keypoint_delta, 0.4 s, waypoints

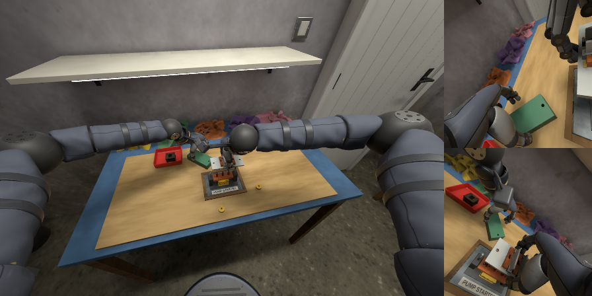R 19 430 385, 0 100 1, -20 -1 98, 53, tips 15 13 125, 23 80 125, 6 81 125, -10 43 56, -22 41 51. L -106 499 496, 0 100 0, -54 0 -84, 70, tips 15 -4 125, 23 -89 126, 6 -89 126, -10 -40 66, -21 -39 60. Base. Head -2 43. Camera 565, 0 69 73, 100 0 0

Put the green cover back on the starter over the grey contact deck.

R485508483498501515504501485t501523497i499488498m500490497r500500500l500500500 L500500500500500500500500500t500500500i500500500m500500500r500500499l500500500 B500500500
